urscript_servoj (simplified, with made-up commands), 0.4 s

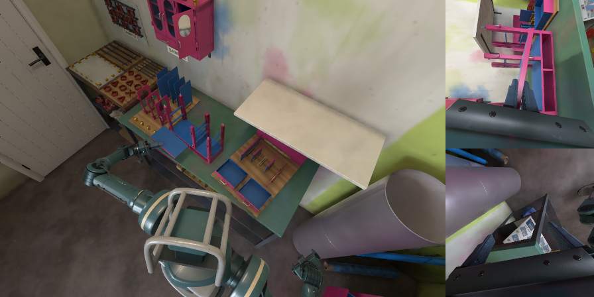R joints -48 52 44 135 59 -76 -54, 304 -420 89, 42 0 -91, -85 34 -39, 110. L joints 53 105 -101 81 -148 -69 -53, 349 552 174, 82 -57 -12, -1 19 -98, 10. Torso joints 411. Base. Camera 10 -94 1234, 43 27 -86, 58 -82 3
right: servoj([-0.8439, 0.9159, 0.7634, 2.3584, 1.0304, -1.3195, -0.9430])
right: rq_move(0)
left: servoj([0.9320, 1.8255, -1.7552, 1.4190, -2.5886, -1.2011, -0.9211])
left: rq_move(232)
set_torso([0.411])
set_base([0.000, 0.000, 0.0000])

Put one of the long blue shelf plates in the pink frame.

right: servoj([-0.8446, 0.9149, 0.7641, 2.3590, 1.0300, -1.3195, -0.9434])
left: servoj([0.9409, 1.7405, -1.6962, 1.3169, -2.6127, -1.1737, -0.8982])
left: rq_move(255)
set_base([0.000, 0.000, -0.0001])
